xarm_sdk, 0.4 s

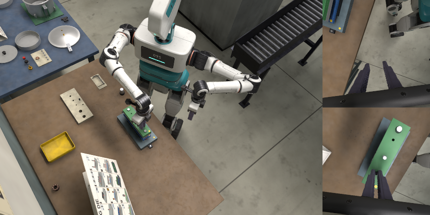R 490 68 131, 0 0 -100, -98 22 0, 9. L 331 300 182, 0 0 -100, -100 1 0, 40. Base. Camera 1100 339 1453, -50 -14 -86, -39 92 7
right.set_servo_cartesian([489.7, 67.9, 131.0, -179.8, -0.1, -102.4])
right.set_gripper_position(58)
left.set_servo_cartesian([330.6, 300.1, 182.1, -179.8, 0.1, -90.8])
left.set_gripper_position(267)
base.move(0.0, 0.0, 0.0)

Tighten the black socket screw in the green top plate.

right.set_servo_cartesian([489.2, 68.4, 132.6, -179.8, -0.1, -104.5])
right.set_gripper_position(158)
